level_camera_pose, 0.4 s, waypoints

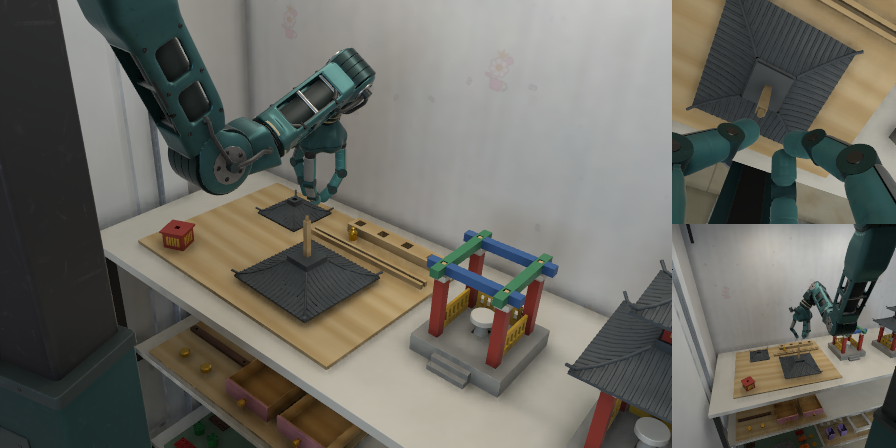R -21 526 1026, 0 100 -1, 67 -1 -74, 15, tips 0 -29 153, 8 4 153, -8 5 153. Base. Camera 732, 1 50 87, 100 -2 0
R495631507500600499567499426015t500500500i500500500m500500500 B500500500

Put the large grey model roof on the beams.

R492640508500600500571500429014i499500500m500499500
